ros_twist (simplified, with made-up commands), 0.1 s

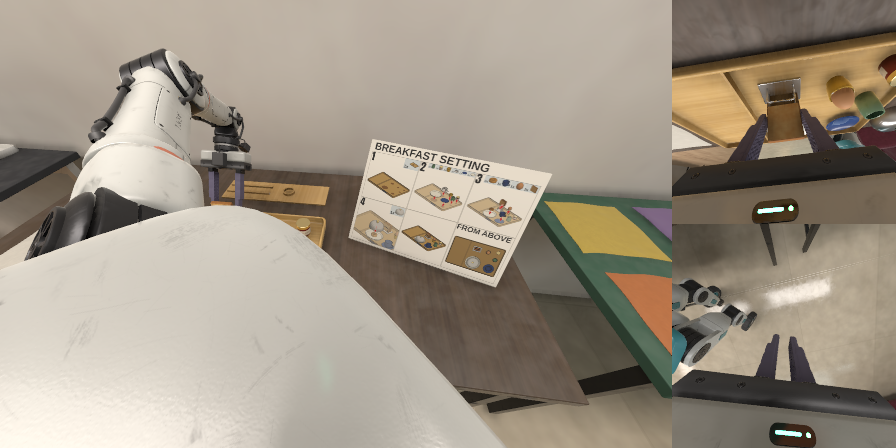R 289 -391 1009, 0 0 -100, 44 -90 0, 18. L 141 659 917, -41 -46 -79, 74 -67 0, 62. Base. Head 54 46. Camera 117 65 1367, 41 57 -72, 81 -58 0

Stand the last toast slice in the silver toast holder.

right_twist: {linear: {x: 0.000, y: 0.000, z: 0.000}, angular: {x: 0.00, y: 0.00, z: 0.00}}
right_gripper: {position: 0.018}
left_twist: {linear: {x: 0.002, y: -0.007, z: -0.018}, angular: {x: 0.00, y: 0.00, z: 0.00}}
left_gripper: {position: 0.061}
cmd_vel: {linear: {x: 0.000, y: 0.000}, angular: {z: 0.00}}
head: {pan: 0.00, tilt: 0.00}
